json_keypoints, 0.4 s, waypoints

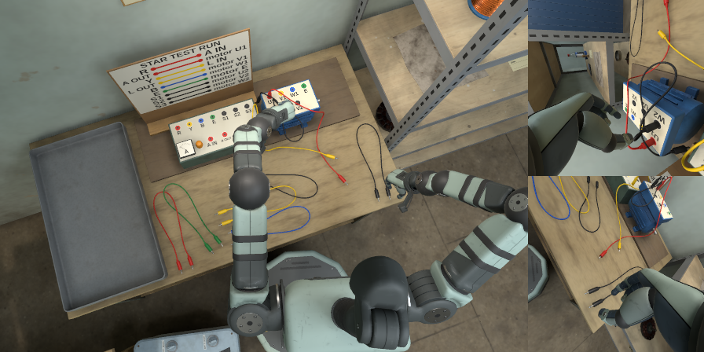R 383 -257 971, -29 -16 -94, 81 49 -33, 17, tips 13 19 104, 12 60 105, 6 36 62, -8 34 55. L 653 93 1053, 64 14 -76, -17 98 4, 18, tips 12 -18 105, 14 -61 105, 6 -37 62, -8 -34 55. Base. Camera 141 171 2268, 24 -1 -97, -6 -100 0
{"right": {"points": [417.6, -238.3, 1084.2, 367.8, -266.1, 977.0, 397.7, -247.9, 964.8], "thumb": [12.7, 18.6, 104.4], "index": [12.4, 60.3, 105.0], "middle": [5.6, 36.2, 62.5], "ring": [-8.2, 33.9, 55.3]}, "left": {"points": [576.6, 76.1, 1143.5, 649.7, 111.8, 1053.3, 656.4, 74.2, 1051.9], "thumb": [11.6, -18.1, 104.6], "index": [13.5, -60.9, 105.3], "middle": [5.5, -37.0, 62.2], "ring": [-8.3, -33.7, 55.4]}, "base": [0.0, 0.0, 0.000]}

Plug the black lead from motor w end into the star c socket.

{"right": {"points": [418.6, -237.8, 1084.0, 368.3, -265.7, 977.1, 397.9, -247.1, 964.7], "thumb": [12.9, 18.7, 104.4], "index": [12.3, 60.8, 105.0], "middle": [5.6, 36.3, 62.7], "ring": [-8.2, 34.7, 54.9]}, "left": {"points": [567.2, 58.7, 1110.1, 639.0, 96.6, 1019.6, 646.1, 58.9, 1017.6], "thumb": [12.1, -18.2, 104.7], "index": [12.3, -60.0, 105.5], "middle": [5.5, -36.6, 62.4], "ring": [-8.4, -33.8, 54.8]}, "base": [0.0, 0.1, 0.000]}
